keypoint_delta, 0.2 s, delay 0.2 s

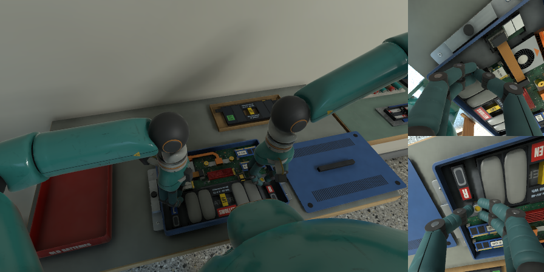R 170 550 331, -1 100 0, -100 -1 -4, 5, tips 0 -12 145, 12 11 147, -12 10 147. L -56 545 277, 0 100 0, 42 0 91, 0, tips 0 5 144, 12 -7 146, -12 -7 146. Base. Camera 592, 1 76 65, 100 -2 0

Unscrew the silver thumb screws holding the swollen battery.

R500500500494500500505500500t500505498i500496499m500498499 L499501499482500502516500502t500497499i500503498m500504499
